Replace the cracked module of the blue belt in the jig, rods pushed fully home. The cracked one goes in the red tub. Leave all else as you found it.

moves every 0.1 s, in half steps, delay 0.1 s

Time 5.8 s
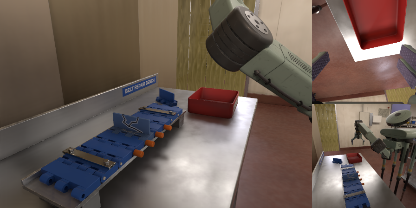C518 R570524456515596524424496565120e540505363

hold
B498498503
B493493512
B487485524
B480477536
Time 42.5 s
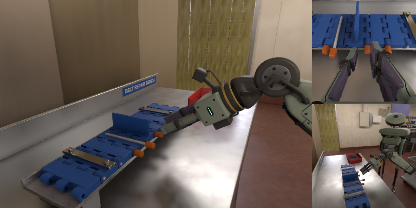C518 R509553371426555538546501589024e620570312

R482502427512500521500
R481510436511500520500
R484524459507500512500
R489532483502500506500
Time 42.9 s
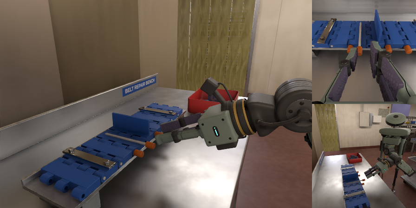C518 R505554357419541542546500589024e626580313

R492524496
hold
hold
hold
R491508505
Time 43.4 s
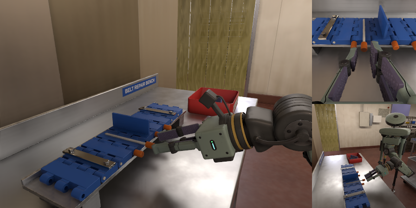C518 R504557356418539542546500589024e628584314

R482516510
R479518512
R482514510
R488508505
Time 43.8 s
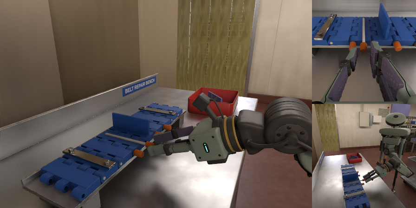C518 R502560357418539542546500589024e626584315

hold
R500500500
hold
R500500500500500500484
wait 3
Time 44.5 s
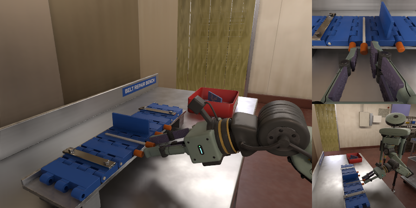C518 R500561358418540542546500589024e625585316

hold
hold
hold
hold
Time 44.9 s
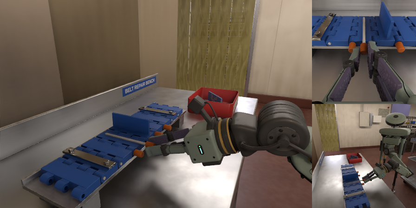C518 R500561358418540542546500589014e625585316

R502498499
R510486497
R522474492
R543480483
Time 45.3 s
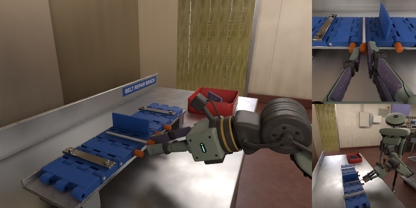C518 R501559357418539542546500589013e625584315

R562494475
R574500470
R583502468
R580502471
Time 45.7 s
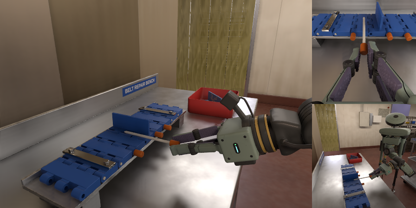C518 R515557352418539542546500589013e635586313

R572506475
R551520492
R531534506
R504530515
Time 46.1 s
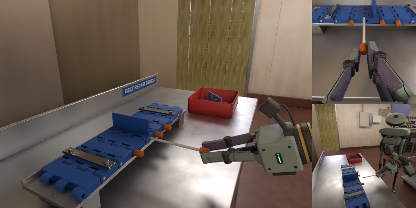C518 R528560348418539542546500589013e647592313

R489518514
R488508510
hold
hold
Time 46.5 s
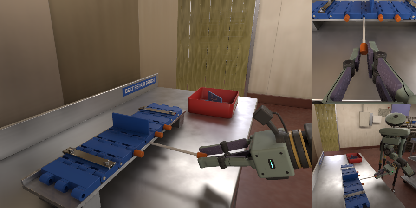C518 R527564351418540542546500589013e648595315

hold
R493502504501500502500
R487502506
R484502508
R484500508500498500500
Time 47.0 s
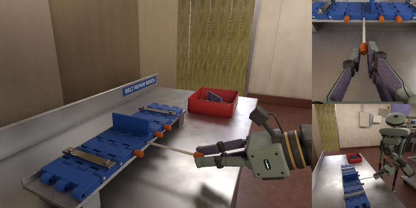C518 R525564352418539543546500589013e647595315

R477500513
R470500517
R461502519
R455502521
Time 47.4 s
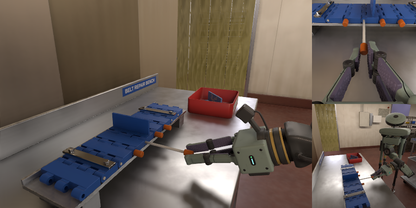C518 R521564354418539542546500589013e642594315

R453500525
R455500524
R455500524
R455500524
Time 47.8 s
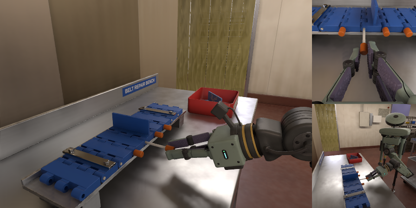C518 R511564359418539542546500589013e634591315

R457500523
R461502519
R473502514
R484502508
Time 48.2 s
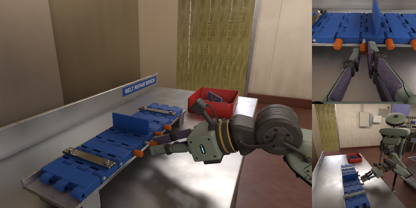C518 R501564364418539542546500589013e626588317

R488502507
R489502506
hold
hold
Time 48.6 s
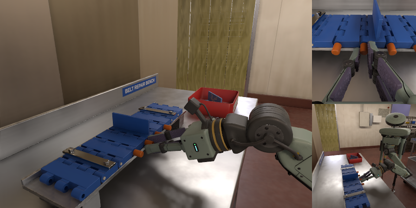C518 R499564366418539542545500589013e623587318

hold
R498502501
R497502503
R494502502
R500500500
R500502500
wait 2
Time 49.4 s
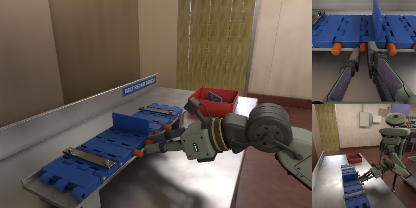C518 R499564366418539542545500589013e623587318

hold
hold
R498502501500500500527
hold
hold
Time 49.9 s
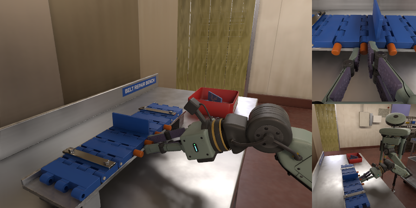C518 R498564365418538542545500589017e623588318

hold
hold
hold
hold
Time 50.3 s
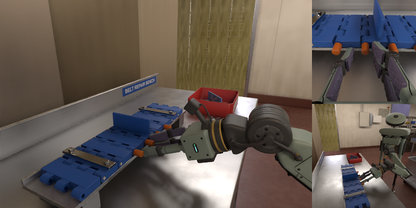C518 R498564365418538542545500589039e623588318

R511494494
R530484486
R547468475497500497500
R557454469495500491500
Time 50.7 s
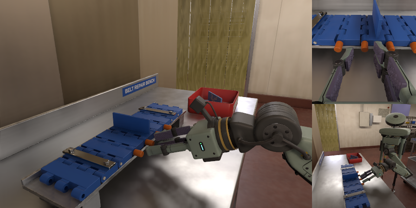C518 R503562364418539542545500589040e625588317

R560442469492500484500
R558432470489502478500
R549436475489502478500
R539448478490500482500
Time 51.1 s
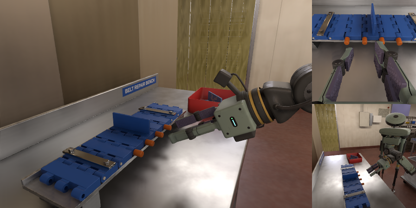C518 R515549357423551539546500589040e630576310

R525470487495500488500
R509488495
hold
hold
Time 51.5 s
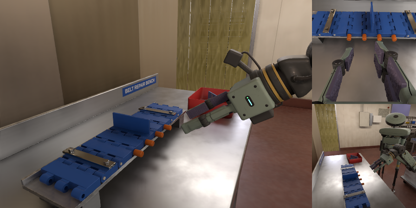C518 R519544355427557538546499589040e630566307

hold
hold
hold
hold
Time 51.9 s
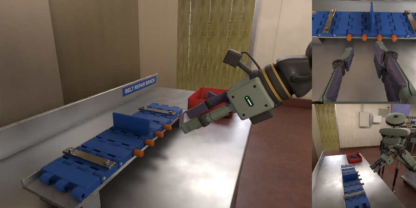C518 R519544355427557538546500589040e630565307

hold
hold
hold
hold
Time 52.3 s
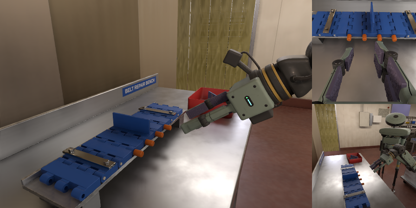C518 R519544355427557538546500589040e630565307

done
